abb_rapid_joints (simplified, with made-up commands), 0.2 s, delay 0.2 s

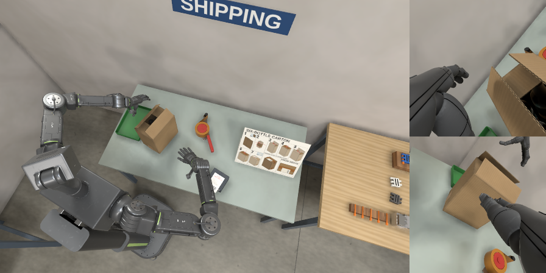R joints 41 66 -61 109 90 -47 -38, 445 -215 1055, 2 3 -100, 38 93 3, 25, tips 46 87 63, 22 120 81, 4 129 86, -14 122 82, -34 103 72. L joints 93 48 -117 95 57 -36 63, 596 209 1093, -1 -11 -99, -99 11 -1, 81, tips 13 31 89, 18 -110 90, 3 -111 91, -11 -111 87, -26 -106 69. Torso joints 931. Base. Camera 126 -495 2370, 35 19 -91, 49 -87 0
T_ROB_R: MoveAbsJ [41.3,65.6,-61.0,109.3,89.6,-47.4,-37.8], v10, fine, tool0;
T_ROB_R: g_MoveTo 25.0;
T_ROB_R: Set_thumb [46.4,87.0,62.6];
T_ROB_R: Set_index [22.4,120.4,80.9];
T_ROB_R: Set_middle [3.8,128.9,85.6];
T_ROB_R: Set_ring [-14.3,121.8,81.7];
T_ROB_R: Set_little [-34.0,103.3,71.6];
T_ROB_L: MoveAbsJ [92.9,48.2,-116.7,94.6,57.3,-36.3,63.1], v10, fine, tool0;
T_ROB_L: g_MoveTo 80.6;
T_ROB_L: Set_thumb [12.8,31.5,88.7];
T_ROB_L: Set_index [17.6,-109.9,89.8];
T_ROB_L: Set_middle [3.2,-110.7,90.7];
T_ROB_L: Set_ring [-10.9,-110.6,87.3];
T_ROB_L: Set_little [-26.2,-105.6,69.0];
Set_torso [931.2];
Set_base [0.0,0.0,0.0];

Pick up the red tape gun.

T_ROB_R: MoveAbsJ [41.3,65.6,-60.9,109.0,89.9,-47.5,-38.2], v80, fine, tool0;
T_ROB_R: g_MoveTo 25.1;
T_ROB_R: Set_thumb [46.5,87.0,62.6];
T_ROB_R: Set_index [22.5,121.2,80.0];
T_ROB_R: Set_middle [3.7,128.5,85.9];
T_ROB_R: Set_ring [-14.3,121.7,81.8];
T_ROB_L: MoveAbsJ [92.9,47.9,-116.6,94.5,57.3,-36.5,63.3], v80, fine, tool0;
T_ROB_L: Set_thumb [13.2,31.5,88.9];
T_ROB_L: Set_middle [3.2,-110.7,90.6];
T_ROB_L: Set_ring [-11.0,-110.7,87.2];
T_ROB_L: Set_little [-26.3,-106.2,69.4];
Set_base [3.6,-21.0,3.2];
